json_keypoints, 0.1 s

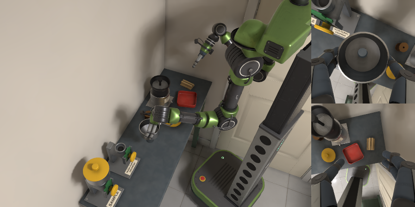R 483 -48 302, 33 9 -94, 27 -96 0, 90, tips 0 -54 146, 12 53 147, -12 53 147. L 365 487 216, 24 20 -95, 63 -77 0, 105, tips 0 62 146, 12 -59 147, -12 -60 147. Base. Camera -268 1051 1376, 48 -46 -75, -70 -71 -1
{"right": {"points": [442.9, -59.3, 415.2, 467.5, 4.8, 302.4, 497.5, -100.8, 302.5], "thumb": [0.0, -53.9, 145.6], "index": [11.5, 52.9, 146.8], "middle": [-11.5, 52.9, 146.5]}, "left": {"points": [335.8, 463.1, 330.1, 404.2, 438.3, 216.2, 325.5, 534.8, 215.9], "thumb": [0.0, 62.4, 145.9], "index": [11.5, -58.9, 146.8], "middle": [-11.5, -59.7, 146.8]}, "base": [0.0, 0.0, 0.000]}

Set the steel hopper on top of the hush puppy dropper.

{"right": {"points": [442.8, -59.0, 415.2, 467.4, 5.1, 302.5, 497.4, -100.6, 302.5], "thumb": [0.0, -54.2, 145.6], "index": [11.5, 52.7, 146.4], "middle": [-11.5, 53.0, 147.0]}, "left": {"points": [346.3, 511.2, 387.4, 413.1, 501.6, 273.9, 333.6, 577.8, 274.1], "thumb": [0.0, 45.2, 148.5], "index": [11.5, -43.9, 147.8], "middle": [-11.5, -44.6, 148.0]}, "base": [0.2, 0.1, 0.000]}
